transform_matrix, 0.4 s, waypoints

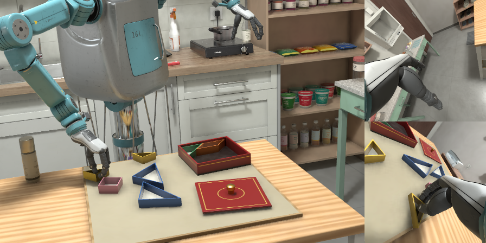R 193 -423 40, 0 -1 -100, 99 -12 0, 11, tips 15 32 124, 24 58 125, 6 59 125. L 335 447 323, 0 0 -100, -100 0 0, 96, tips 15 12 123, 21 -106 124, 4 -106 125. Base. Camera 1122 -1495 641, -48 82 -31, 87 48 -6
right matrix: 0.118 0.993 -0.005 0.193 0.993 -0.118 -0.005 -0.423 -0.006 -0.004 -1.000 0.040; gripper: 0.011; thumb: 0.015 0.032 0.124; index: 0.024 0.058 0.125; middle: 0.006 0.059 0.125
left matrix: 0.000 -1.000 -0.001 0.335 -1.000 0.000 0.000 0.447 0.000 0.001 -1.000 0.323; gripper: 0.096; thumb: 0.015 0.012 0.123; index: 0.021 -0.106 0.124; middle: 0.004 -0.106 0.125
base: 0.000 0.000 0.000

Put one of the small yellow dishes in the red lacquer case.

right matrix: 0.119 0.993 -0.005 0.193 0.993 -0.119 -0.006 -0.423 -0.006 -0.005 -1.000 0.037; gripper: 0.000; thumb: 0.015 0.039 0.124; index: 0.024 0.050 0.125; middle: 0.006 0.051 0.125
left matrix: -0.001 -1.000 -0.001 0.335 -1.000 0.001 0.000 0.447 0.000 0.001 -1.000 0.324
